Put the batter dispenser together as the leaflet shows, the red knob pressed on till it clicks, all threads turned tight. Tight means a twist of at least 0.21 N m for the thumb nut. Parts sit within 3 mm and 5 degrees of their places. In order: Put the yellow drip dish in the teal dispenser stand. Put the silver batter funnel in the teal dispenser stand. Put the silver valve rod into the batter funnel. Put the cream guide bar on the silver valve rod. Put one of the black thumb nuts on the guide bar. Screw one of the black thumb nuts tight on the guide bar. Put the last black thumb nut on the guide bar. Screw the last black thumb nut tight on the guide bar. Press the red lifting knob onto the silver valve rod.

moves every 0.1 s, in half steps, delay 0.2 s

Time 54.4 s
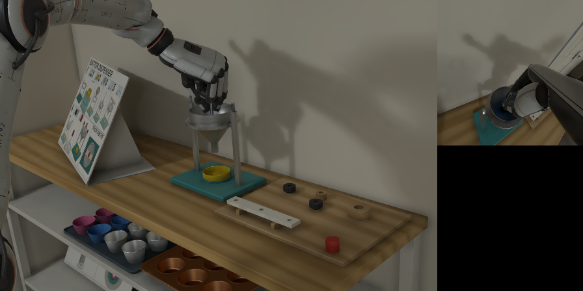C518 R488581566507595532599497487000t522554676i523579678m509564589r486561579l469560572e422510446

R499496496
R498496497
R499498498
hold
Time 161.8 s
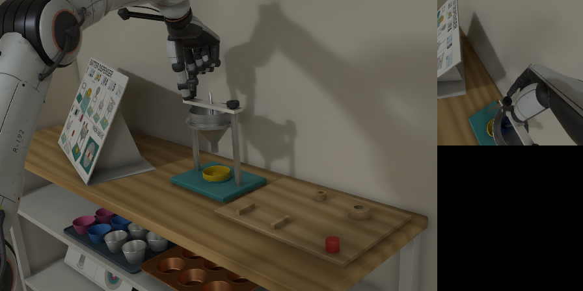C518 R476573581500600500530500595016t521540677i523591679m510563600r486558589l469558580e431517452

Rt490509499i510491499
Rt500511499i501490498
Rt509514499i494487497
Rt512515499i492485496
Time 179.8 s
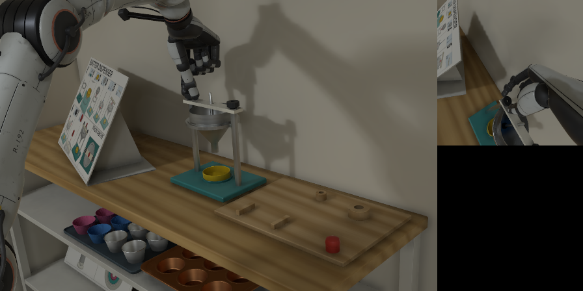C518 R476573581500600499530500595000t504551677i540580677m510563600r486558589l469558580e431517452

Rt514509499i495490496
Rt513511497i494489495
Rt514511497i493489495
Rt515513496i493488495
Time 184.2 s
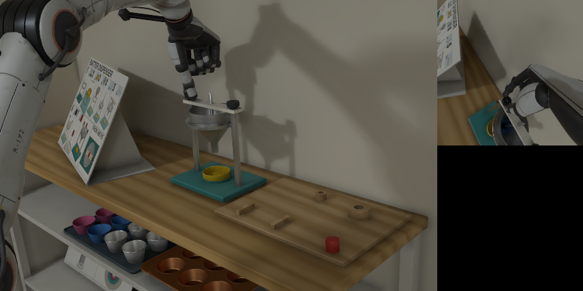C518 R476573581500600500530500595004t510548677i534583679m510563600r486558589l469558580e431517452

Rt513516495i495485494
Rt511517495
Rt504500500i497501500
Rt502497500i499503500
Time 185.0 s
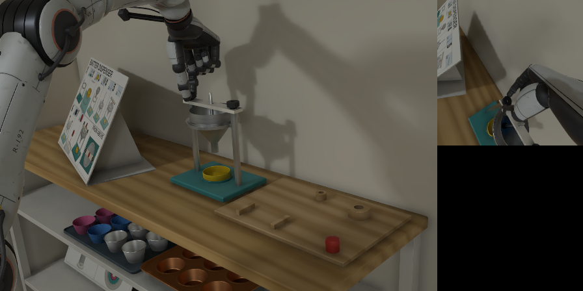C518 R476573581500600500530500595015t521541677i522590679m510563600r486558589l469558580e431517452

Rt484509500i514492500
Rt492510500i508491500
Rt502512499i499489498
Rt510514499i493486497
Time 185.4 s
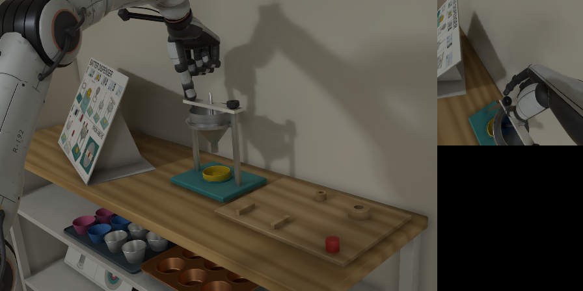C518 R476573581500600500530500595007t503546677i540585678m510563600r486558589l469558580e431517452

Rt512514498i492485495
Rt513509499i494489496
Rt514509499
Rt515509498i494489495
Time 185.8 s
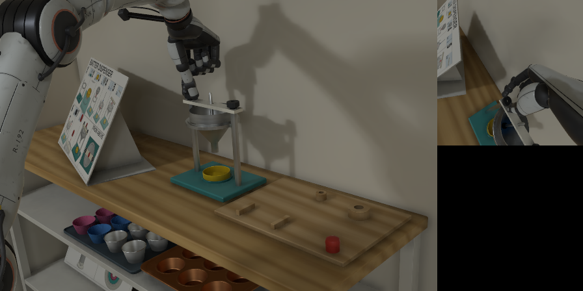C518 R476573581500600500530500595000t504551677i537580679m510563600r486558589l469558580e431517452

Rt515511497i493489495
Rt516512496i492488494
Rt516513496i493487495
Rt515515495i494486494
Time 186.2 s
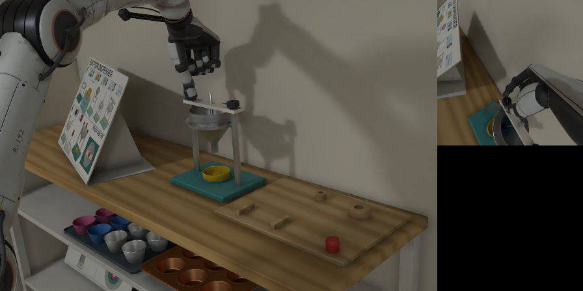C518 R476573581500600500530500595005t509547677i533584679m510563600r486558589l469558580e431517452

Rt514517495i496484495
hold
Rt502499500i498501500
Rt500496499i499504499
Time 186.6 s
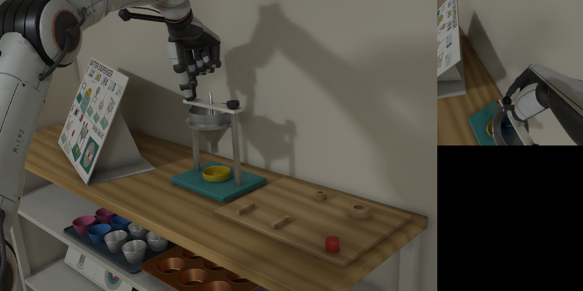C518 R476574581500600500530500595011t521543677i523588679m510563600r486558589l469558580e431517452

Rt498496499i501503499
Rt493499500i507501500
Rt486503500i514497500
Rt483508500i515492500
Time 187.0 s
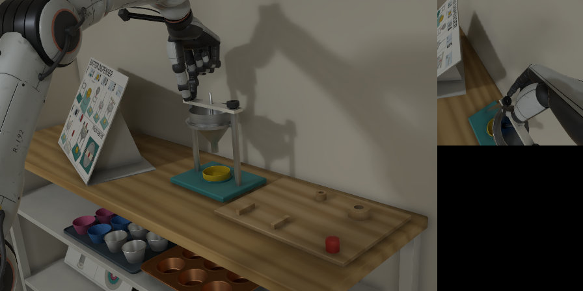C518 R476573581500600500530500595016t520539676i523591678m510563600r486558589l469558580e431517452

Rt488510500i511491500
Rt498511500i502490499
Rt508513499i496487497
Rt512514498i492485495
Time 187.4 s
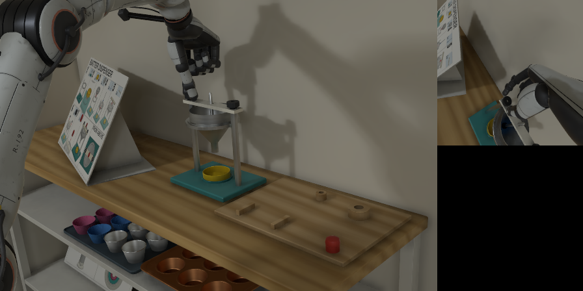C518 R476573581500600500530500595004t502548677i541583678m510563600r486558589l469558580e431517452

Rt514509499i494489496
Rt514509499i494490496
Rt515509499i494490496
Rt515510497i493489495
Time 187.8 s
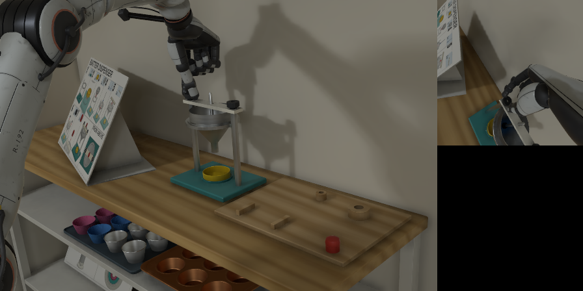C518 R476573581500600500530500595000t505550677i538580678m510563600r486558589l469558580e431517452

R498498497500502500500t516511497i493489495
Rt516512496i492488495
Rt517513496i493487495
Rt517515496i494486495
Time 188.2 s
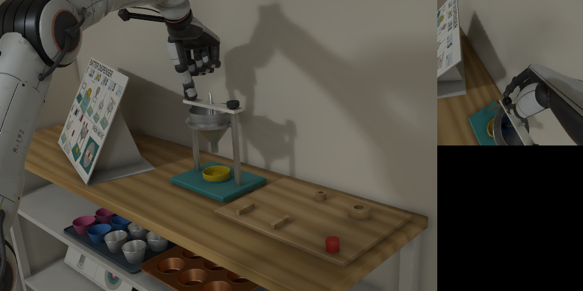C518 R476574581500600500530500595004t508548677i533583678m510563600r486558589l469558580e431517452

Rt517516496i497486495
Rt513514497i499487496
Rt512506499i499495498
Rt511496500i498504499
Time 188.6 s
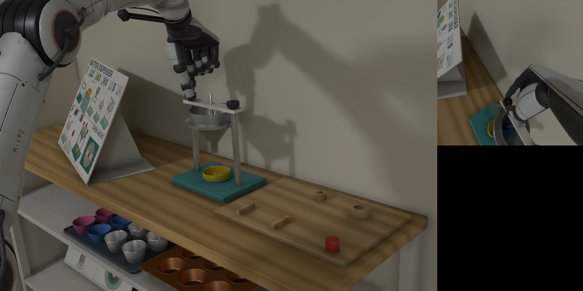C518 R475574581500600500530500595008t511545676i524585678m510563600r486558589l469558580e431517452

Rt511495501i498506500
hold
hold
Rt500499500
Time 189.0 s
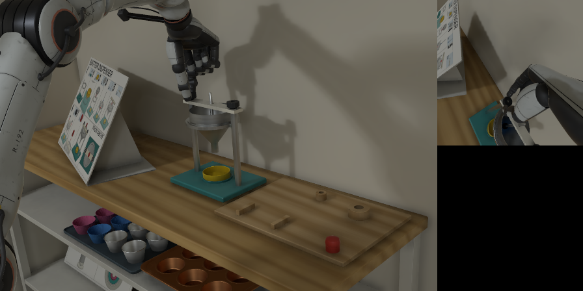C518 R476574581500600500530500595015t520540677i522590678m510563600r486558589l469558580e431517452

hold
Rt500501500m500500501
Ri499501500m499500503r500500503l500498503
Rm499500503r500498504l501498504
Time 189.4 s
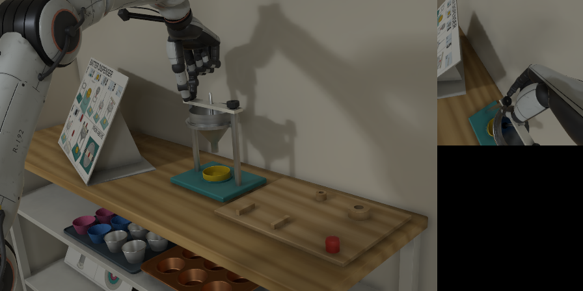C518 R476574581500600499531500595017t521539677i522591678m510563600r486558589l469558580e431517452

Rt500503500i500498500m499499505r500499504l501498504
Rt500507500i500494500
R500498497501498502500i500493500
Rt500503499i500496499
